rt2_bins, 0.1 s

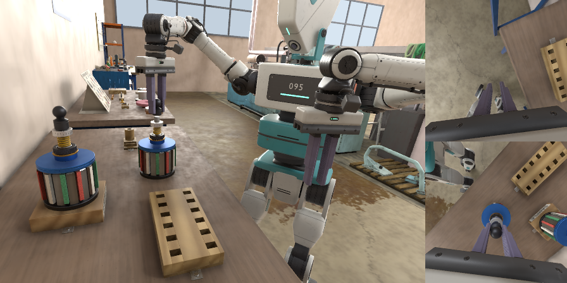R 449 -373 234, 0 0 -100, 100 -5 0, 31. L 476 154 157, 0 0 -100, 59 -80 0, 22. Base. Camera 1049 208 419, -81 -48 -33, -53 85 6

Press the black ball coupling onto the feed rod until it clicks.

0 128 127 125 128 128 128 214 128 128 128 128 128 128 212 128 128 128
